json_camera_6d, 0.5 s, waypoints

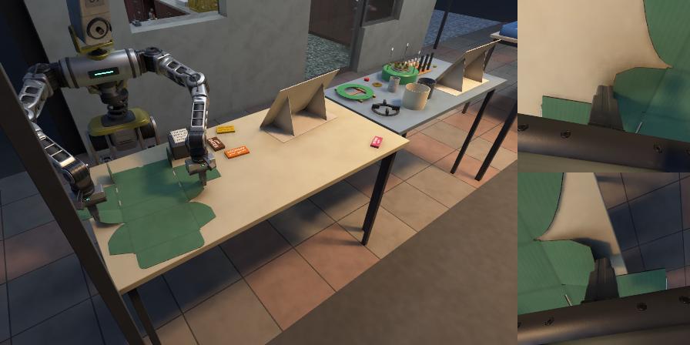R -596 162 1165, 1 78 62, -89 29 -35, 0. L -228 42 1310, 1 78 62, -89 29 -35, 0. Base. Camera 881, -1 -78 -62
{"right": {"position": [-0.596, 0.162, 1.165], "rotation": [0.455, 0.553, -0.698, -0.891, 0.287, -0.353], "gripper": 0.000}, "left": {"position": [-0.228, 0.042, 1.310], "rotation": [0.458, 0.550, -0.699, -0.889, 0.292, -0.353], "gripper": 0.000}, "base": [0.000, 0.000, 0.000]}

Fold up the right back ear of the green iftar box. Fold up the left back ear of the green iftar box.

{"right": {"position": [-0.556, 0.118, 1.156], "rotation": [0.453, 0.555, -0.697, -0.886, 0.369, -0.282], "gripper": 0.000}, "left": {"position": [-0.268, 0.023, 1.270], "rotation": [0.460, 0.548, -0.698, -0.883, 0.206, -0.421], "gripper": 0.000}, "base": [0.000, 0.000, 0.000]}
